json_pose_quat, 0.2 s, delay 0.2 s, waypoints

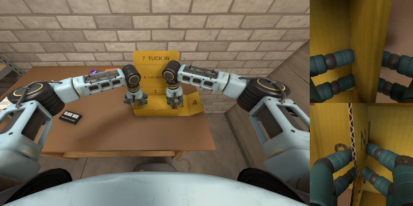R 474 -122 901, -7 -22 -97, -5 97 -22, 0, tips 19 -3 130, 19 12 132, -19 6 129, -19 -8 131. L 479 108 884, 0 3 -100, 0 100 3, 13, tips 19 15 107, 19 -14 106, -19 -14 106, -19 14 105. Base. Head 0 55. Camera 125 -1 1401, 57 0 -82, 0 -100 0
{"right": {"position": [0.474, -0.122, 0.901], "rotation": [0.037, 0.019, -0.993, 0.111], "gripper": 0.000, "thumb": [0.019, -0.003, 0.130], "index": [0.019, 0.012, 0.132], "middle": [-0.019, 0.006, 0.129], "ring": [-0.019, -0.008, 0.131]}, "left": {"position": [0.479, 0.108, 0.884], "rotation": [0.001, -0.001, 1.000, 0.016], "gripper": 0.013, "thumb": [0.019, 0.015, 0.107], "index": [0.019, -0.014, 0.106], "middle": [-0.019, -0.014, 0.106], "ring": [-0.019, 0.014, 0.105]}, "base": [0.000, 0.000, 0.000], "head": [-0.002, 0.963]}

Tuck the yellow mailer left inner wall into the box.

{"right": {"rotation": [0.039, 0.018, -0.993, 0.112], "thumb": [0.019, 0.007, 0.125], "index": [0.019, -0.002, 0.126], "middle": [-0.019, -0.006, 0.123], "ring": [-0.019, 0.008, 0.122]}, "left": {"position": [0.478, 0.109, 0.876], "rotation": [-0.001, 0.000, 1.000, 0.025], "gripper": 0.000, "thumb": [0.019, 0.010, 0.102], "index": [0.019, -0.007, 0.102], "middle": [-0.019, -0.007, 0.102], "ring": [-0.019, 0.006, 0.101]}, "base": [0.000, 0.000, -0.001], "head": [-0.005, 0.962]}
